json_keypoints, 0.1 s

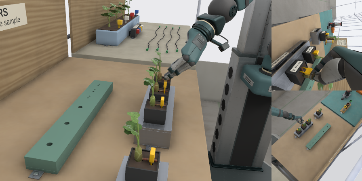R 434 -487 960, -13 -63 -77, 99 -16 -4, 0, tips 15 42 124, 17 53 126, 6 43 70. Base. Camera 1080 -545 1199, -91 -4 -41, -7 100 5
{"arm": {"points": [449.5, -411.8, 1052.6, 424.0, -485.3, 960.7, 443.7, -488.5, 960.0], "thumb": [15.1, 42.5, 124.5], "index": [16.5, 53.4, 125.6], "middle": [6.4, 43.3, 70.4]}, "base": [0.0, 0.0, 0.000]}

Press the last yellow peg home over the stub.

{"arm": {"points": [449.7, -412.9, 1045.7, 424.2, -486.2, 953.6, 444.0, -489.4, 952.9], "thumb": [16.0, 46.1, 122.9], "index": [17.5, 49.6, 124.1], "middle": [6.4, 43.3, 67.4]}, "base": [-0.1, 0.0, 0.000]}
